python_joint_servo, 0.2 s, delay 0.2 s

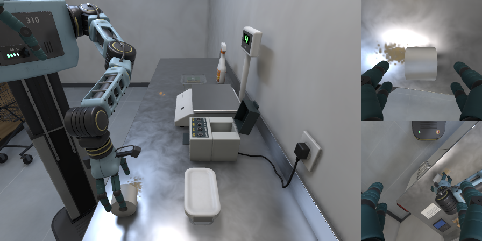R joints 123 30 -95 92 119 -100 -27, 443 -95 1348, 0 0 -100, 0 100 0, 112, tips 19 -66 131, 19 66 131, -19 66 131, -19 -66 131. L joints 68 0 -82 49 -119 83 14, 559 19 995, 7 10 -99, 81 -59 -1, 96, tips 19 56 131, 19 -57 132, -19 -57 132, -19 56 131. Torso joints 880. Camera 953 -109 1440, -62 58 -52, 69 72 -1
right.servo_j([2.141, 0.521, -1.657, 1.603, 2.072, -1.752, -0.463])
right.gripper.move(0.112)
right.move_thumb(0.019, -0.066, 0.131)
right.move_index(0.019, 0.066, 0.131)
right.move_middle(-0.019, 0.066, 0.131)
right.move_ring(-0.019, -0.066, 0.131)
left.servo_j([1.187, -0.005, -1.428, 0.855, -2.075, 1.456, 0.244])
left.gripper.move(0.096)
left.move_thumb(0.019, 0.056, 0.131)
left.move_index(0.019, -0.057, 0.132)
left.move_middle(-0.019, -0.057, 0.132)
left.move_ring(-0.019, 0.056, 0.131)
torso.move(0.880)

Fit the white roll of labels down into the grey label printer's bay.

left.servo_j([1.153, -0.032, -1.448, 0.783, -2.091, 1.393, 0.220])
left.gripper.move(0.063)
left.move_thumb(0.019, 0.036, 0.131)
left.move_index(0.019, -0.040, 0.132)
left.move_middle(-0.019, -0.041, 0.132)
left.move_ring(-0.019, 0.039, 0.131)
